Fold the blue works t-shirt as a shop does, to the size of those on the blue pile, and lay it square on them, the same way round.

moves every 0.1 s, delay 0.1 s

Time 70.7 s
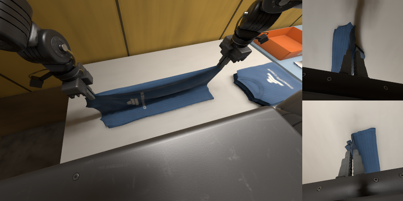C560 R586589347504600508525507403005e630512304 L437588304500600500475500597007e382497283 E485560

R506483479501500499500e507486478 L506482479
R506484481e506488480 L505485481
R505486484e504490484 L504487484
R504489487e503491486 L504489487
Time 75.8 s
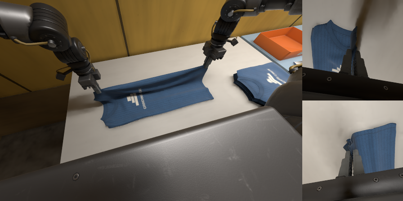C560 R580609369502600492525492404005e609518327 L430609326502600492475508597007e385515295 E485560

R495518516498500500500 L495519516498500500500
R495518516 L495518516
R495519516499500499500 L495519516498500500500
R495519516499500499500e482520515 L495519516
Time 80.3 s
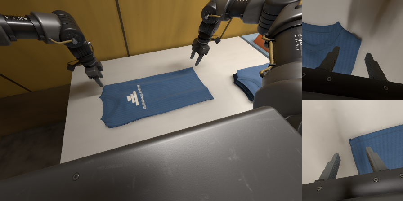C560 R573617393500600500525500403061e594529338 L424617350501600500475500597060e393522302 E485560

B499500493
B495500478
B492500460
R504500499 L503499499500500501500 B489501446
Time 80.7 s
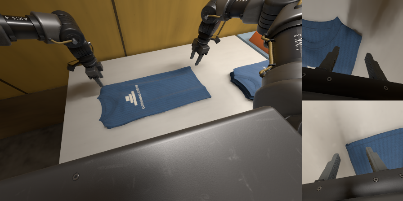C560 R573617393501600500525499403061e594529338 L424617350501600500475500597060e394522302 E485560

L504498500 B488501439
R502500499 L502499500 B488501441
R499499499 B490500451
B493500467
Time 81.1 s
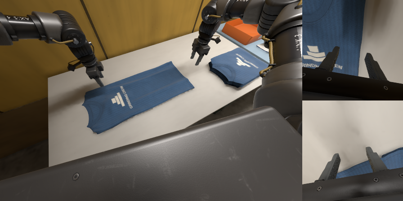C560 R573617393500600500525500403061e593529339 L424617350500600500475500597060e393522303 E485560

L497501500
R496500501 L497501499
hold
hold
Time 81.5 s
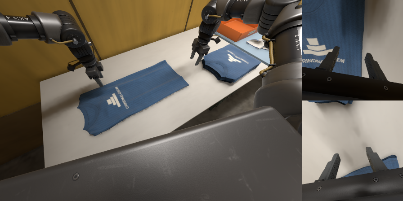C560 R573617393500600500525500403061e594529338 L424617350500600500475500597060e393522302 E485560

hold
hold
R494500495500498500500 L503500501500502500500
R486499489500495500500 L506500503500503500500
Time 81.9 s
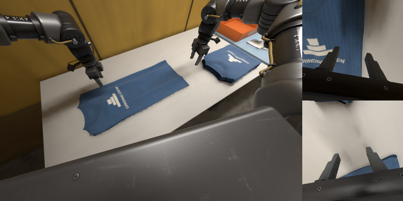C560 R572617393500600500526500403061e594529339 L424617350500600500476500597060e393522302 E485560

R479498481500492500500 L510500505500505500500
R475499476500489500503 L514499507500507500503
R468499469500486500500 L518499508500510500500
R462499466500484500500 L520500510500512500500
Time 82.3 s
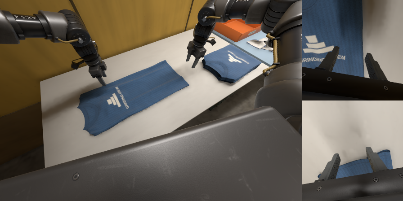C560 R561617383501600500540500408063e596527337 L429617353500600500486500599063e399522305 E485560

R459499464500483500500e494494501 L521500510500512500500
R459500464499482500500e489494503 L520500510500512500500
R459500464499481501500e485493504 L520501510500513500500
R461501465499481501503 L520501510501513500503
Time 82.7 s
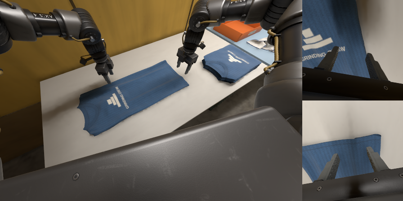C560 R544617369500600500562500422064e592524338 L438617357500600499504501600063e408522308 E485560

R463501466499481500500 L519501509501513500500
R463502467499481500500 L519502509500513500504
R465502469500481500500 L517503509500513500500
R467503471500482500500 L516503508500513500500
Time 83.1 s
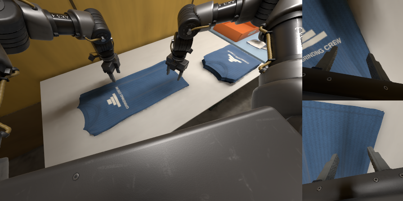C560 R529617355501600500581500441067e583523341 L446618360500600500523500597068e417523310 E485560

R468503472499482501500 L516502508500513500500
R469503473499482501503e472497504 L515503507501513500500
R471503475500481500500 L514504507501513500500
R472504476500481500505 L513504506500513500503e514508503
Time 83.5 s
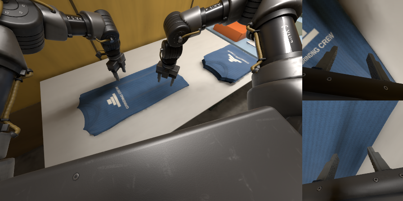C560 R518619346500600500592500461067e574523343 L451619363500600500539500592068e423524311 E485560

R473505477500481500500 L513504506500513500500e514511504
R475505479500481500500 L512505506500513500504e513513504
R477506480500482500500 L511505505500513500500
R478506481499482500500 L510506504500513500500
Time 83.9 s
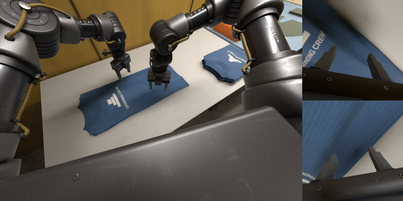C560 R506621335500600501600500491072e558523344 L457621366500600500557501582072e430529313 E485560

R479506482499481500500 L510506504501513500500e511510502
R480506484500481501503 L508506504501513500503e508512502
R481508485500481501500 L508507504500513500500
R483508487500482500504 L507508504500513500500
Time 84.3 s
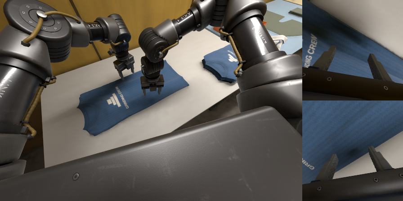C560 R497624329500600500598500518075e549525344 L461624367500600500572500570075e435533314 E485560

R486508489500482500500 L506507503500512500500
R487507490500483500500 L505507502500512500500e507509501
R490507492500485500500 L504506501500510500500e505508501
R492506494500488500500 L503506501500509500500e503507501
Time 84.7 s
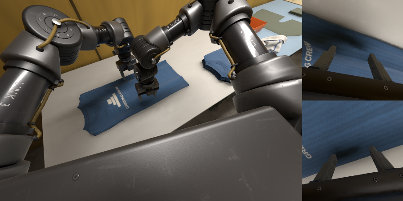C560 R492627325500600500591500541076e541527343 L463627368500600500582500557075e438536314 E485560

R494505496500491501500 L501504501500507500500e501505501
R496503497500493501500 L501503500500505500500e499504501
R498502499 L501502500
hold
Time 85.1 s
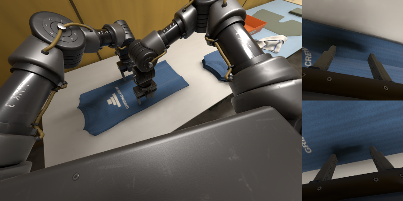C560 R490629324500600500586500551076e539528343 L463628369500600500586500550075e439538314 E485560

R500500500
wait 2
R500501500 L499501500
R500504500 L499504500
R500507500 L500507500
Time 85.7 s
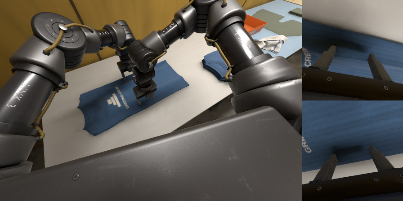C560 R490629324500600500586500550076e539529343 L464629369500600500586500550075e439539314 E485560

R500508500 L500508500
R500508500 L500508500
R500509500 L500508500
R500509500 L500509500
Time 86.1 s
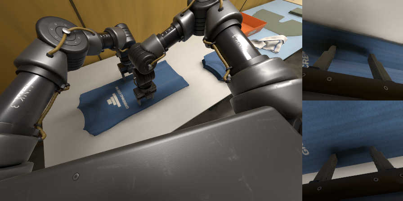C560 R490632324500600500586500550076e538532344 L463632369500600500586500550075e440541314 E485560

R500508500 L500509500
R500507500 L500507500
R500505500 L500505500
R500503500
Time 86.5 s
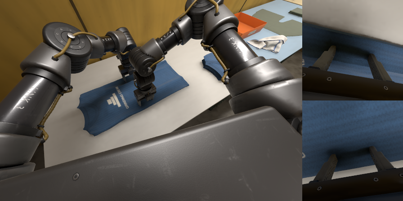C560 R490636324500600500586500550076e538534344 L463635369500600500586500550075e440543314 E485560

hold
hold
hold
R500502500500500500494 L500502500500500500495
hold
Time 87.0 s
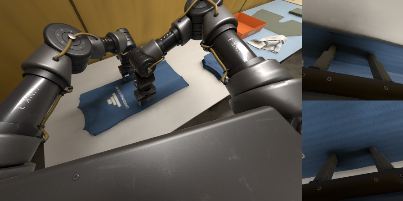C560 R490636324500600500586500550076e538534344 L463635369500600500586500551075e440543315 E485560

hold
hold
R500502500500500500494 L500502500500500500494
hold
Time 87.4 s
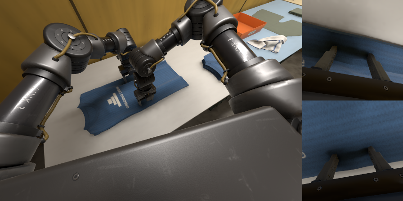C560 R490636324500600500586500550064e538534344 L464635369500600500586500551065e440543315 E485560

R500503500
R500503500500500500495 L500502500500500500494
hold
hold
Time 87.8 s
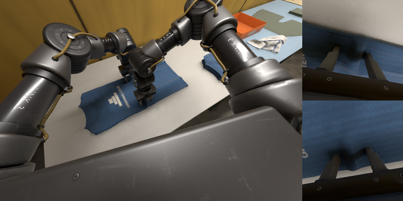C560 R490636324499600501586500550060e538534344 L464635369500600501586500551059e440543315 E485560

R500503501499500500493 L499502500499500500495
hold
hold
hold
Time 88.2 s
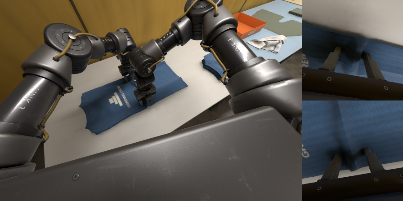C560 R490636324499600500586501550053e538534344 L463635369500600500586500551054e440544315 E485560

R500503500500500500495 L500502500500500500494
hold
hold
hold
R500503500500500500494 L500502500500500500494
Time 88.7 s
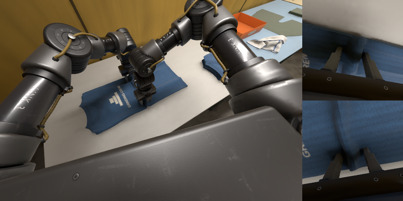C560 R490636324500600500586500550049e538534344 L463635369500600500586500551049e440543315 E485560

hold
hold
hold
R500503501500500500494 L500502500500500500495
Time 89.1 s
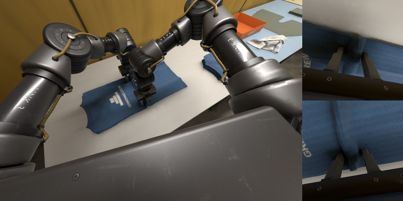C560 R490636324500600500586500550043e538534344 L463635369500600501586500551043e440543315 E485560

hold
hold
hold
R501503500500500500494 L500502501499500500493
hold
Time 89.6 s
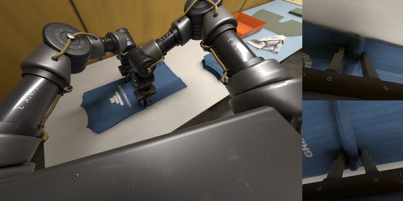C560 R490636324500600500586500550033e538534344 L463635369500600501586500551033e440543315 E485560

hold
R500503501
R500503501500500499493 L500502500500500500495
hold
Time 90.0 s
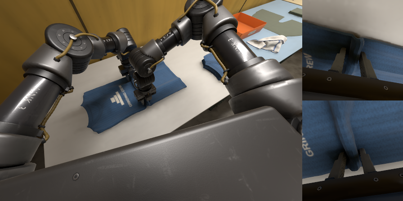C560 R490636324499600500586500550027e538534344 L464635369499600500586500551028e441544315 E485560

hold
hold
R501503500499500500495 L500502500500500500494
hold
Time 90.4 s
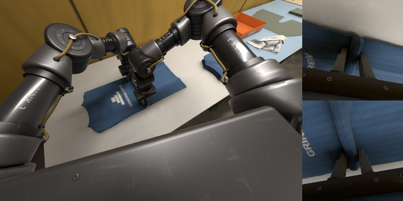C560 R490636324500600501586500550023e538534344 L464635369499600500586500551023e440543315 E485560

hold
hold
R500503500500500500493 L499502500500500500493
hold
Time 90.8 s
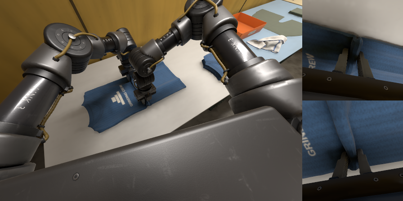C560 R490636324500600500586500550017e538534344 L464635369499600500586500551017e440543315 E485560

L500502500
hold
R501503501500500500492 L500502500500500500492
R501503501500500500492 L500502500500500500492
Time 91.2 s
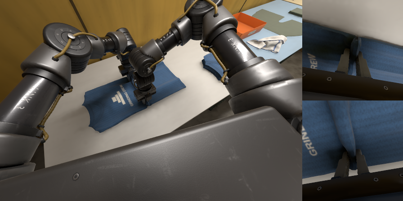C560 R490636324499600500586500550011e538534344 L463635369499600501586500551010e440543315 E485560

R501503500500500499495 L500503500500500500495
R501503500500500499495 L500503501499500499495
hold
L499502500500500500500
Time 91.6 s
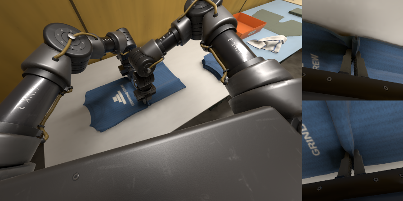C560 R490636324500600500586500550007e538534344 L464635369500600500586500551008e440544315 E485560

hold
hold
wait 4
R500500500 L500500500
R500497500 L499497500
